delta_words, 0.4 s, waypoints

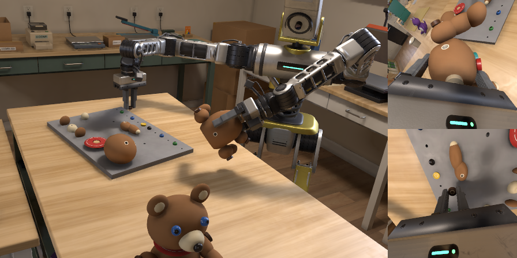R -195 528 1378, 1 100 0, -74 1 -67, 19. L 122 470 1085, -84 55 -6, 37 64 67, 98. Base. Camera 625, 3 40 92, 100 -8 0

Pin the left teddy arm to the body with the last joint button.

R left 17 near 27 tipaway 0 close 19 L up 1 tipaway 0 close 10 B500500500
